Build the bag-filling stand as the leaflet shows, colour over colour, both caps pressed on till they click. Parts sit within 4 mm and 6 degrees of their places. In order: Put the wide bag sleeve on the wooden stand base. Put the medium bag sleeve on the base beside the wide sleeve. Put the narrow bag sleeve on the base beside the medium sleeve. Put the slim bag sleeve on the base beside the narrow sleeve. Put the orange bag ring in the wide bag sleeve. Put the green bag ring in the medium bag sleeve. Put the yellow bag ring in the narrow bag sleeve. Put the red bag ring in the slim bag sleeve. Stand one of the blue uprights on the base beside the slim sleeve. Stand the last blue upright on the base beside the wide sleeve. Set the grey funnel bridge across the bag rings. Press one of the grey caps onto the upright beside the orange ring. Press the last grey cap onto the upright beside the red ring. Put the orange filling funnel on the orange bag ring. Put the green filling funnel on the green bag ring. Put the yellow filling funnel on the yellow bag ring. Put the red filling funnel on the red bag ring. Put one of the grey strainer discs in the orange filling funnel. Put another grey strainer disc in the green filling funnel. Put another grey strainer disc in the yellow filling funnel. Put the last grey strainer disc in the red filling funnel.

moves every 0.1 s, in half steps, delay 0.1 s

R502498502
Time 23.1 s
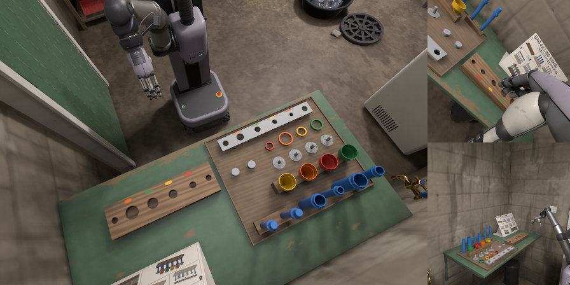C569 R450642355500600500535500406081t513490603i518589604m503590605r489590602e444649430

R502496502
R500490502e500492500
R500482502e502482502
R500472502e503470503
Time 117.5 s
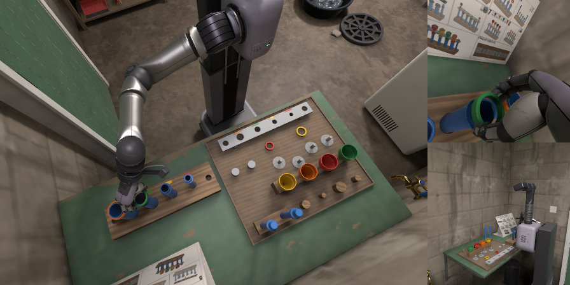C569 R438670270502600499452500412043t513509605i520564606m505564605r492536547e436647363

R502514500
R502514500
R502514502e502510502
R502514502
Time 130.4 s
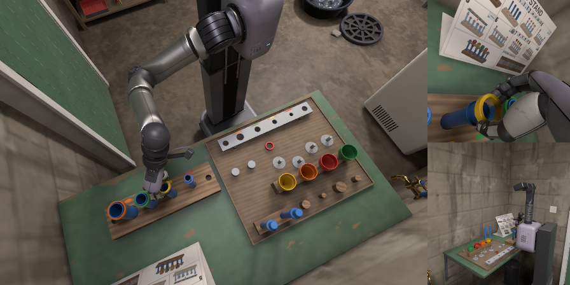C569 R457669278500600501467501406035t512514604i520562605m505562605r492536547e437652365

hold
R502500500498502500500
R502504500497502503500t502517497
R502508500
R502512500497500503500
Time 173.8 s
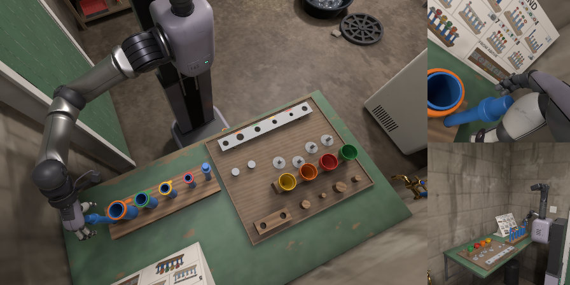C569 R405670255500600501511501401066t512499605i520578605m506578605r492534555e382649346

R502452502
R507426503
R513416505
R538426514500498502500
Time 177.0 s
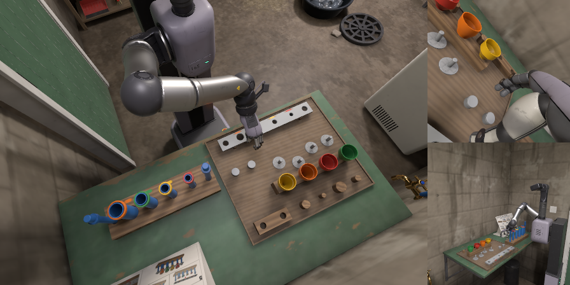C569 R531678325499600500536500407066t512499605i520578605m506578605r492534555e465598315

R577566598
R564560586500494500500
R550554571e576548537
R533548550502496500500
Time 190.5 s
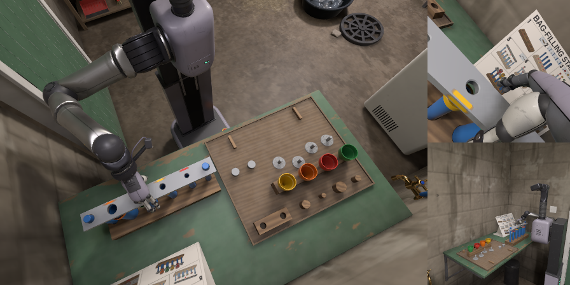C569 R448668274503600501540500408081t513492604i520588605m506588606r492533555e381640343

R523442509i500495500m500496500
R547440518500502500500t500503500i500497500m500498500
R578454530500504502500t499500500i500501500
R605470541500506502500t500508501i500497501m500494500r500500499
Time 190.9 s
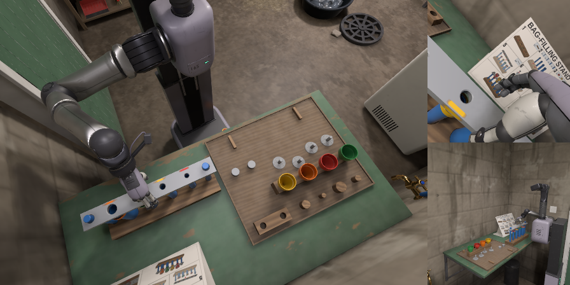C569 R450660275503600501540499408067t513500605i520579606m505579606r492534556e382637340

R620482545500506502500t500501500i500501500m500499500r499500500
R627488548500506502500t501511500i500493500m500495499r500500498
R630490550500506502500t501520499i499489500m500491499r500500497
R630490550500508502500t500498499i500500499m500502500r500500501
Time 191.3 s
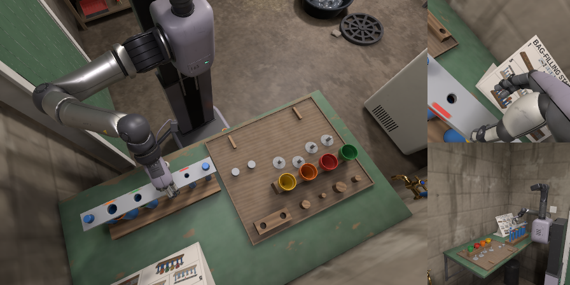C569 R468656281502600501537500407060t513504605i520577606m505575605r491534555e389625330

R630492551500508500500r500500502
R630496551498508500500r500500502
R626514550498506500500
R619534548500506500500
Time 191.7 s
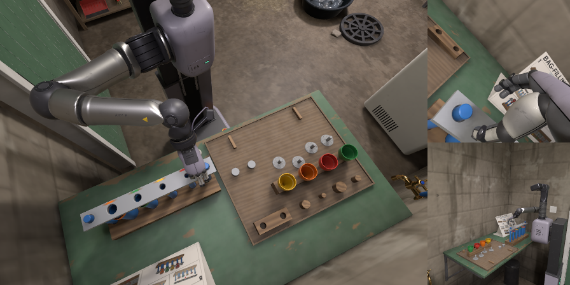C569 R489655289501600501533500406060t513504605i520577605m505576605r492534556e405608319

R607562542500506500500t500499500e626474456
R594584539e622498459
R579602532500504500500e611518464
R563614525e599534468
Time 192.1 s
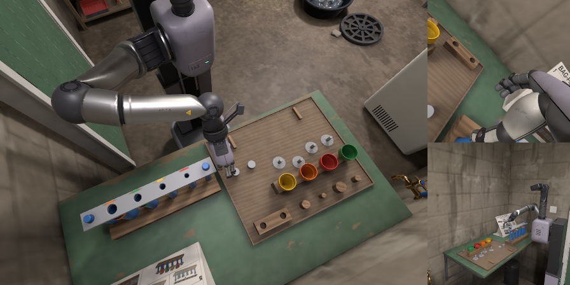C569 R507663296500600500529500404063t513502604i520577605m505577605r492534556e426601312

R541622518e580548472
R521626512e558558475
R508616507
R501598504
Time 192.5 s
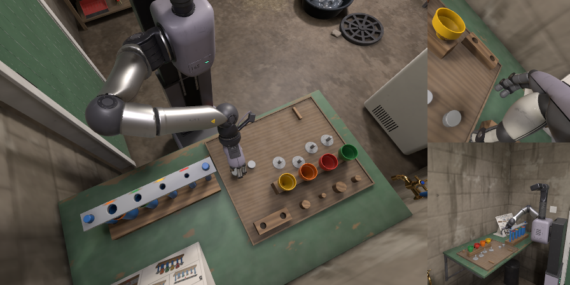C569 R516683299500600501528501404063t513502604i520577605m505577605r492534556e441608307

R501576504
R500560502
R500540502
hold
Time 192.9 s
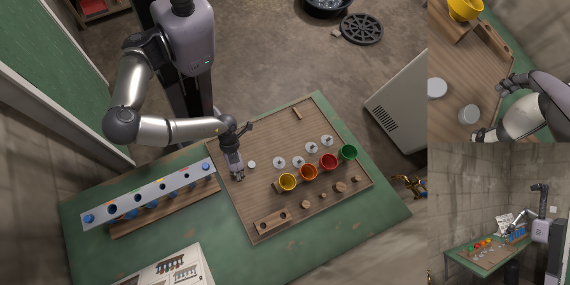C569 R516697300500600501529501404063t513502604i520577605m505577605r492534556e445615305

hold
hold
hold
hold
R500514502t500503500i500496500m500498500
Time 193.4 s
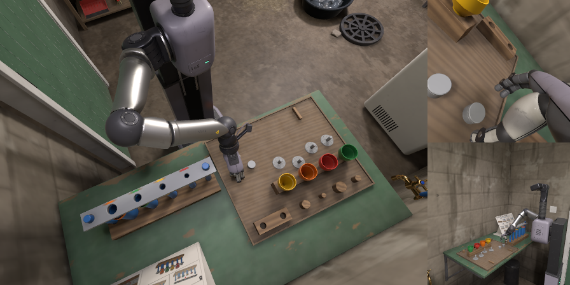C569 R516700300500600500529500404063t513502604i520577605m505577605r492534556e446617305

R502530502t500506500i500494500m500495500
R502542502498500500500i500494500
R502542502t500505500i500494500m500495500
R502538502t500505500i500495500m500495500
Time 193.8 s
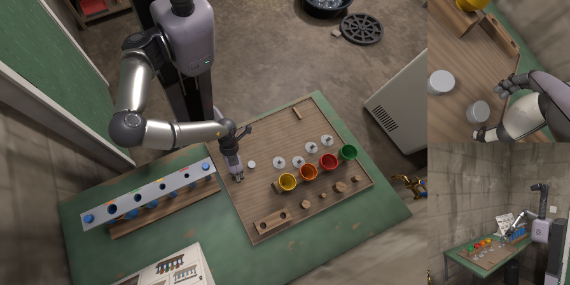C569 R516704299500600500529500404054t513506604i520572605m505573605r492534556e447619304

R500532502t500503500i500498500m500498499
R500522502t500513499i500494500m500494499r500500498
R500512502t500503500i500498500m500498500r500500499
Rt500511499i500494500m500494500r500500498
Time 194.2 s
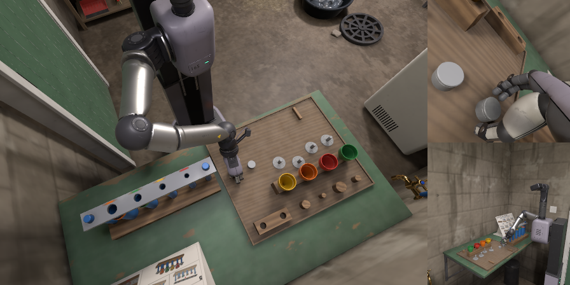C569 R516710299500600500529500404044t513512604i520568605m505569605r492534555e450622304

Rt500495500i500502500m500501500r500500501
hold
hold
hold
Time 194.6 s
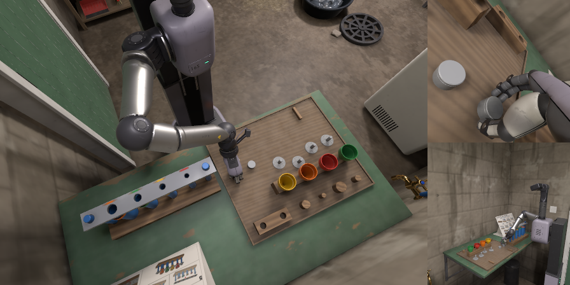C569 R516710299500600500529500404039t513514604i520566605m505567605r492534555e450623304

Rt500505500i500495500m500496500
Ri500495500
Rm500496500
Rt500504500i500495500m500496500
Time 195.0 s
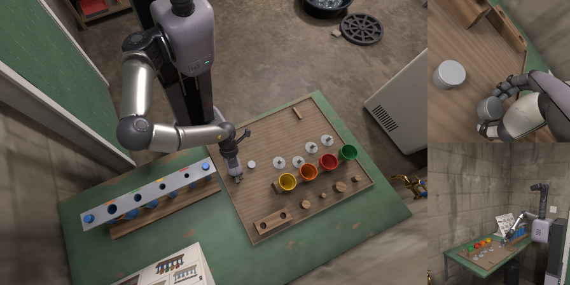C569 R516710299500600500529500404037t513515604i520564605m505565605r492534555e450623304

Rt500503500m500496500
Rt500503500i500496500m500496500
Rt500503500i500496500m500496500
Rt500504500i500495500m500496500
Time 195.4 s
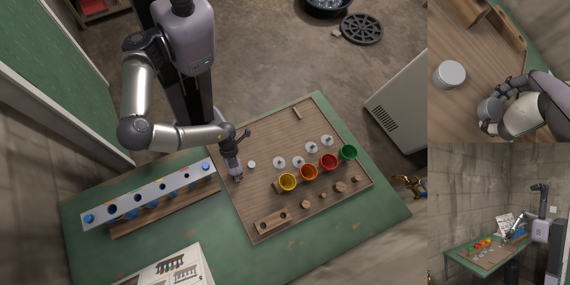C569 R516710299500600500529500404028t513519604i520559605m505560605r492534555e450623304

Rt500499500i500501500m500496500
Rm500498500
Rt500508498i500496499
Rt501516496i499491498m500496498r500500498
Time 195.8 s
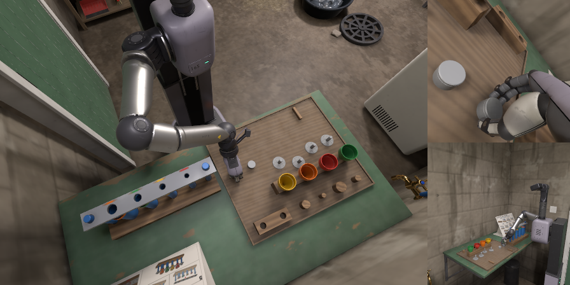C569 R516710299500600500529500404028t513517605i520559605m505557605r492534555e450623304

Rt501513498i499493499m500497499
Rt501512497i499493498m500495498r500500497
R500486502t501513497i499492498m500494498
R500466502t501514497i499491498r500500498
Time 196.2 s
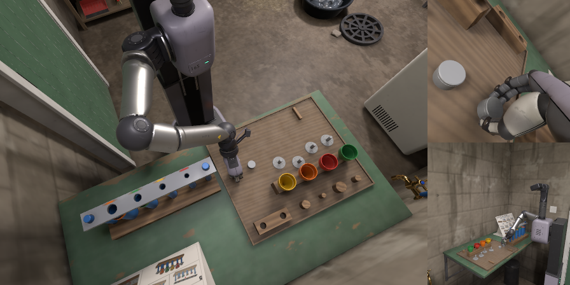C569 R516710299500600500529500404025t513520604i520558605m505557605r492534553e450623304

R502436502m500493498r500500498e480466504
R502406502t501515496r500500498e469450507
R500382502r500500498e464438512
R500366502t502516496r500500498e461430517
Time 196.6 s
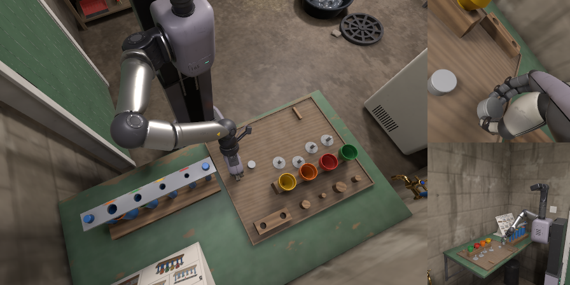C569 R516702299500600500529500404024t513520604i520557605m505557605r492534551e447618304

R498360500i499491498r500501498e458428522
R492358500500502502500t502518495i499490497m500492497r500501498e455432526
R481358496500504502500t502519494i498489497e445438528
R465362489500506502500r500501499e431448531
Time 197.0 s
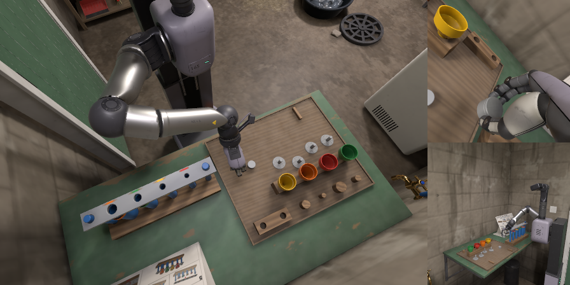C569 R516680299500600500528500404024t513521604i521557605m505557605r492535548e440606307

R445374481500508500500e417462532
R422390472500512500500r500501499e403480533
R402418464500516500500
R386448457500518500500
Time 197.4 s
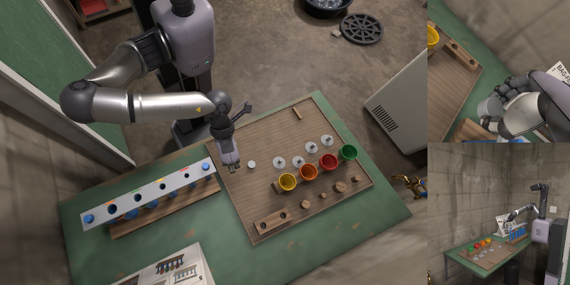C569 R508659296500600500524500403023t513521604i520557605m505557605r492536547e427599313

R375474454500520502500
R370488450500520502500
R369494451500522502500
R369496451500522502500
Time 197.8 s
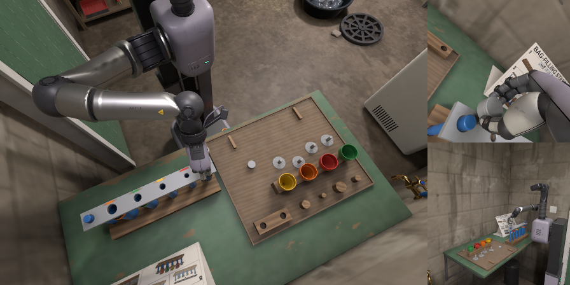C569 R488652288500600500513500401023t513521604i520557605m505557605r492536547e409604319

R367496451500522502500
R368496449500522500500
R368496449500522500500
R368496449500522502500
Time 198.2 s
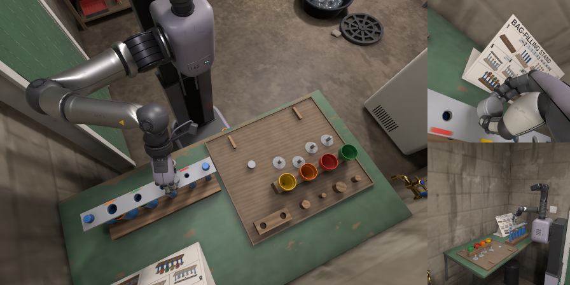C569 R466651280500600500501500400023t513521604i520557605m505557605r492536547e393616327

R368496449498522502500
R368496449498520502500
R366496449498520500500
R366494449500522500500
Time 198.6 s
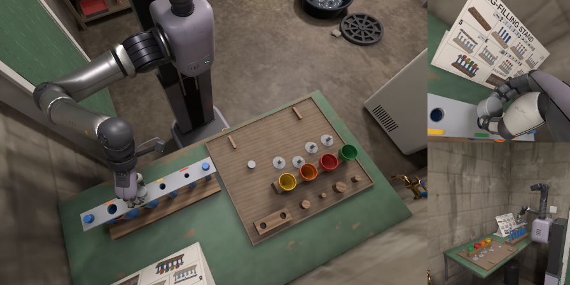C569 R444651271500600500489500401023t513521604i520557605m505557605r492536547e386630334

R368496449500522502500
R368496449500522502500
R379500453500520502500
R397504461498516502500
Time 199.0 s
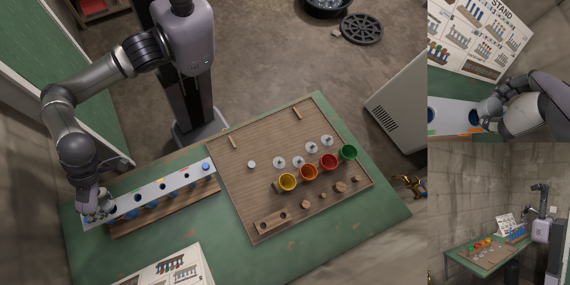C569 R421650262500600500477500403023t513521604i520557605m505557605r492536547e383637339

R424514472498512502500
R453528482498508500500
R473530489
R489522496
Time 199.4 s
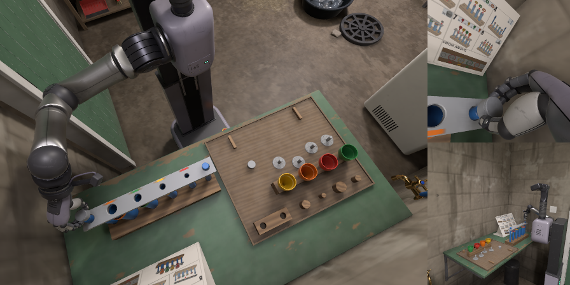C569 R407652257500600500470500405023t513521604i520557605m505557605r492536547e383639341

Rt501518495m500491497
hold
hold
Re498490500
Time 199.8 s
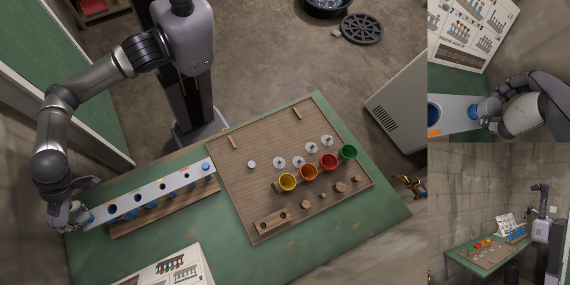C569 R405655256500600500469500405023t513521604i520557605m505557605r492536547e382641342

R502502500
R503506497
R503510495498500498500
R503510495497500497500
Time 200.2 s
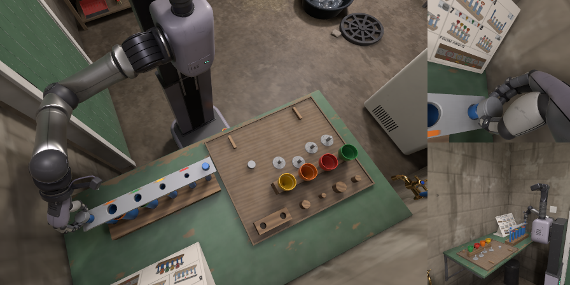C569 R405656256500600500469500405024t513521604i520557605m505556605r492536547e382640342

R502512498
R502512500
R502512500
R502512500
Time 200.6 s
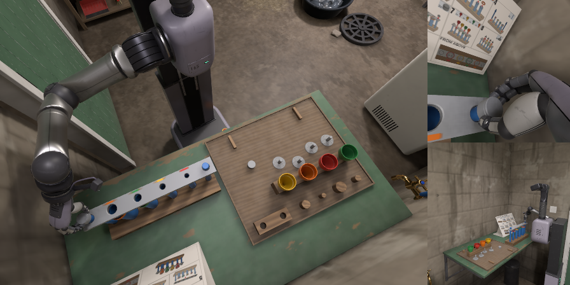C569 R405658255501600499469499405024t513521604i520557605m505556605r492536547e382640342

R502512502
R500514502
R500514502
R502512502
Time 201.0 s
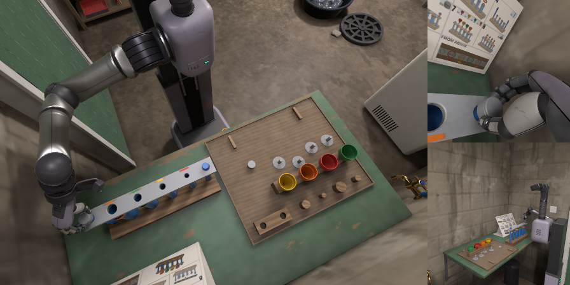C569 R405660255502600499469499405024t513521604i520557605m505556605r492536547e382641343

R502512502
R502510502
R502508502
hold
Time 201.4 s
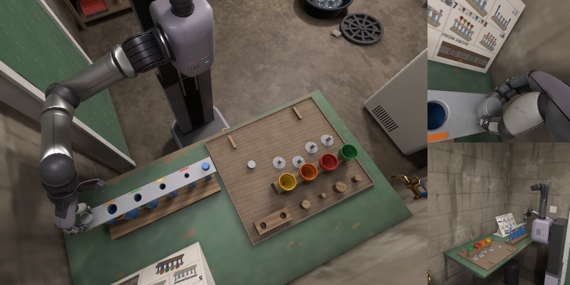C569 R405662255502600498469499405024t513521604i520557605m505556605r492536547e381642344

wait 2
R502508500t501527490i498485495m500488495
R502512500t502530488i498483494m500487494
R502516500t502531488i498482494m500485494
R502518500
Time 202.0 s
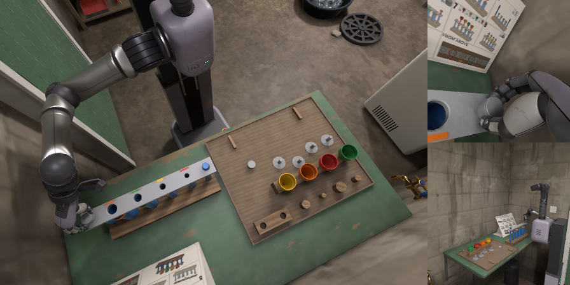C569 R405663255502600498469498405023t512521604i520556605m505556605r492536547e381642344

R500520500
R500522500
R500522500
R500522500t504532487
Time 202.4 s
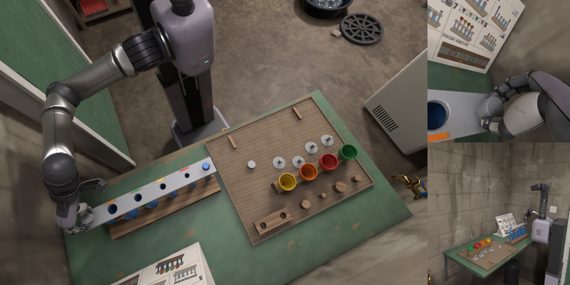C569 R405663255502600497469498405022t512521604i521555605m505556604r492536547e381642344

hold
R500522500
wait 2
R502500498502500500500t503525491i497488496m499489496
R502500500t501509498i499496499m500496499
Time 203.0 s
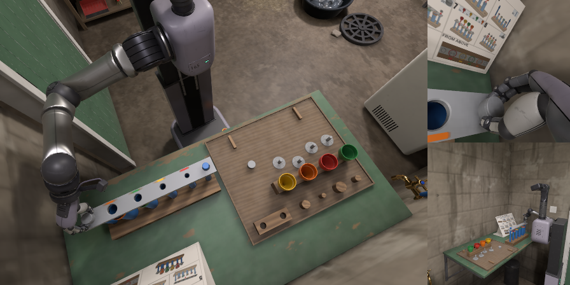C569 R405663255501600497469497405022t512521604i521555605m505556604r492536547e381642344

R502500500t500499500i500501500m500501500
Rt500498500i500502500m501502500
Rt500497500i500503500m500503500
Rt500497500i500504500m500504500
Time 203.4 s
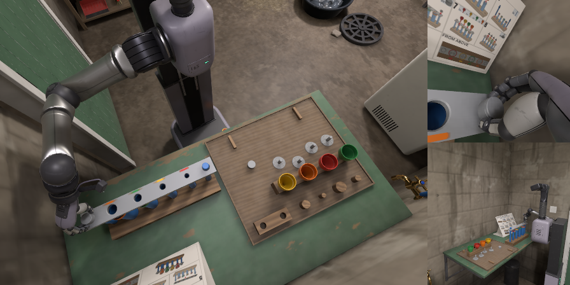C569 R405663255502600497469498405027t511518604i521558605m506558605r492536547e381642344

Rt501491500i500510500m500511500r500499504
Rt501493500i499508500m500508500r500498505
Ri499506500r500498507
R502492502
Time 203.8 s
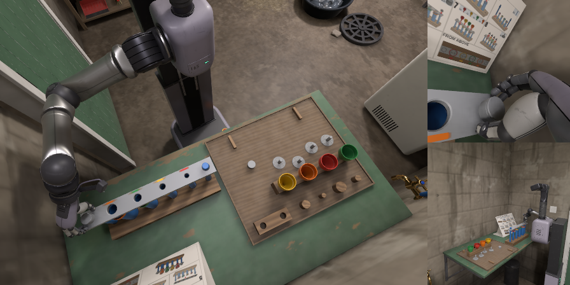C569 R405663255502600498469498405043t512511604i521566605m506567605r492534551e381642344

R502470502m500500501r500500503
R511450504r500500502
R532440514498496502500t500501500
R561448526498492502500
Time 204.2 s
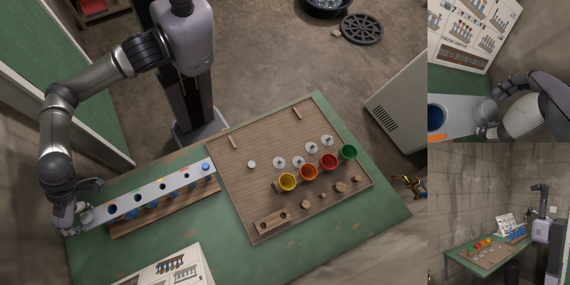C569 R406659255502600498469498405045t512510604i520568605m505568605r492534555e381641343

R592466537500488502500
R617484546502486500500
R630496551502484500500
R635502555502482500500
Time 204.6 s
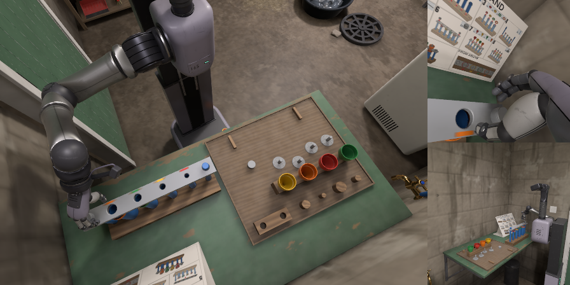C569 R421653261501600497475498403044t512511604i520568605m505568606r492534555e382638341

R635502556502482502500
R635504556502482502500
R635504556502482500500
R635504556500480500500
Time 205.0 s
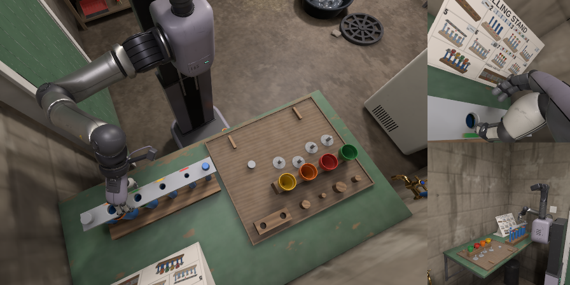C569 R443654270501600498485498401044t512511604i520568605m505568606r492534555e385632336

R635502555500480500500
R635502555502482500500
R635502555502482500500
R635504556502482500500
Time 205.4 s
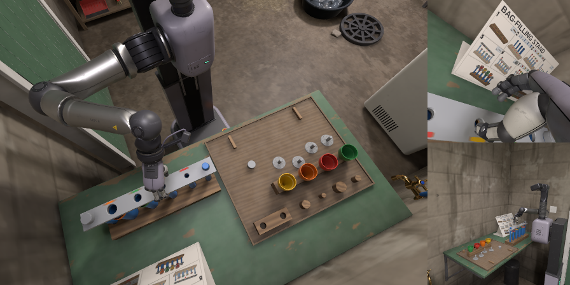C569 R467654280500600499497499400044t512511604i520568605m505568606r492534555e395616325

R635502556502482500500
R635504556502482500500
R635504556502482500500e613440457
R633512555500482500500e618454460
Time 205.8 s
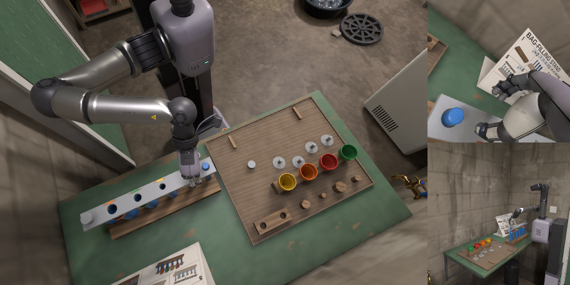C569 R489655288500600499507499400044t512511604i520568605m505568606r492534555e412603317

R626532552500482500500
R619556550500482500500
R606580544502484500500
R595596541502486500500e612522471
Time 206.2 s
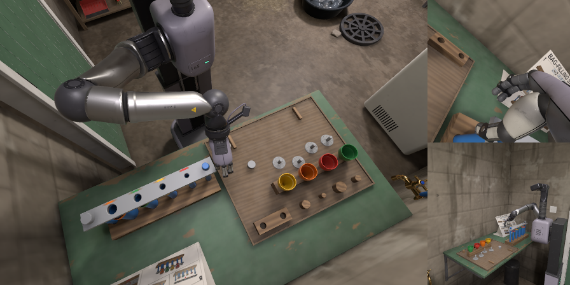C569 R507661296500600499516499401044t512511604i520568605m505568606r492534555e427599313

R586608537502488500500e609538474
R579614536500490500500e608548478
R575616533500490498500e601556484
R570612532500490498500e594560490
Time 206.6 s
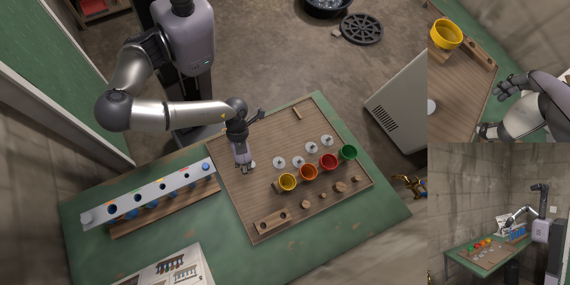C569 R521678301499600500522501403044t512511604i520568605m505568606r492534555e446604308

R557600526500492498500e579558495
R544586521500494500500e563552499
R528568514
R516552509
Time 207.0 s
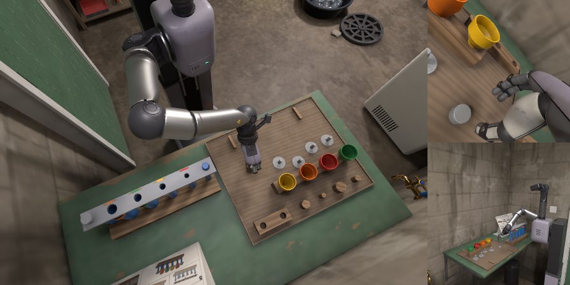C569 R530695305499600501526501404044t512511604i520568605m505568606r492534555e460613307

R509532504500498498500
R505514503
hold
R500500502500500500500
